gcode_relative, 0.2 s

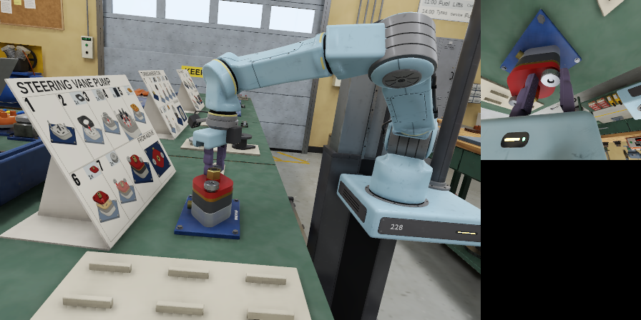R 219 -504 97, 0 0 -100, -87 49 1, 37. Camera 905 -479 312, -96 3 -28, 1 100 9

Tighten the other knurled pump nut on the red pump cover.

G91 G1 X-0.9 Y1.4 Z16.7 A-0.8 B0.4 C0.3 S71.9
